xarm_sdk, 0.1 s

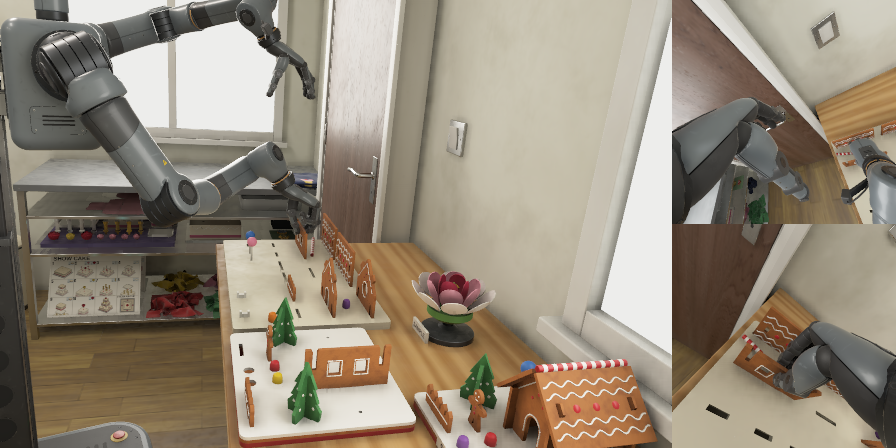R 616 -67 77, 0 0 -100, 97 -25 0, 3, tips 17 34 123, 24 53 125, 6 54 124, -13 40 66. L 606 36 428, 0 0 -100, -100 0 0, 96, tips 17 13 122, 29 -106 123, 6 -107 125, -18 -107 121. Base. Camera 28 -1312 513, 46 84 -29, 88 -46 8
right.set_servo_cartesian([615.5, -67.3, 76.6, 179.8, -0.3, 75.4])
right.set_gripper_position(29)
right.move_thumb(17.0, 34.2, 123.4)
right.move_index(24.0, 53.4, 125.0)
right.move_middle(5.6, 54.4, 124.2)
right.move_ring(-13.1, 40.0, 66.5)
left.set_servo_cartesian([605.8, 36.1, 428.4, 180.0, 0.0, -90.0])
left.set_gripper_position(850)
left.move_thumb(16.9, 12.6, 122.0)
left.move_index(29.1, -106.0, 123.5)
left.move_middle(5.6, -106.9, 124.6)
left.move_ring(-18.0, -107.0, 121.0)
base.move(0.0, 0.0, 0.0)

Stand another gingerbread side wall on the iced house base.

right.set_servo_cartesian([615.5, -67.4, 76.5, 179.8, -0.3, 75.4])
right.set_gripper_position(2)
right.move_thumb(18.0, 46.2, 119.4)
right.move_index(24.1, 47.9, 122.2)
right.move_middle(5.6, 51.2, 122.0)
right.move_ring(-13.1, 39.9, 63.6)
left.set_servo_cartesian([605.8, 35.9, 428.4, 180.0, 0.0, -90.0])
